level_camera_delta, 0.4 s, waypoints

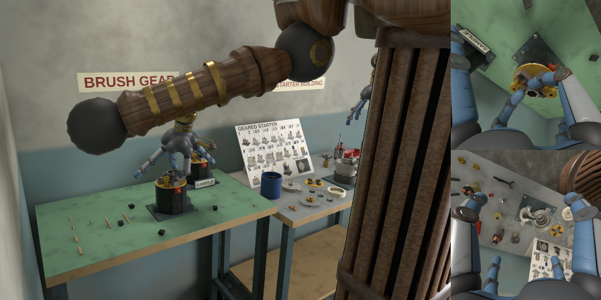R 701 313 1468, 0 100 0, -99 0 -16, 195, tips 0 -110 179, 109 0 179, 0 109 179, -109 0 179. L -163 425 1048, -17 95 25, 51 31 -80, 18, tips 0 19 163, 145 0 158, 0 -18 163, -144 0 159. Base. Camera 1373, 1 31 95, 100 -3 0

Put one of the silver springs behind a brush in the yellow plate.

R501500500500500500500t500500500i500500500m500500500r500500500 L444456474496501498503t500502500i500500500m500498500r498500498 B500500500
